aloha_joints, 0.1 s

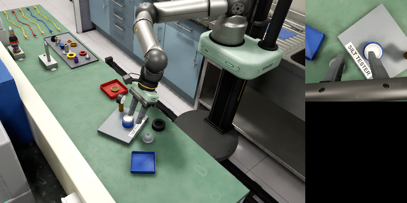R joints 43 100 87 107 -121 78 -109, 616 89 83, 39 3 -92, -7 -99 -7, 44. Torso joints 507. Camera 1043 663 768, -50 -57 -65, -79 61 7
[0.749, 1.751, 1.515, 1.862, -2.105, 1.370, -1.900, 0.40, 0.507]

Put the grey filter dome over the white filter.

[0.769, 1.767, 1.473, 1.955, -2.246, 1.318, -1.876, 0.38, 0.506]
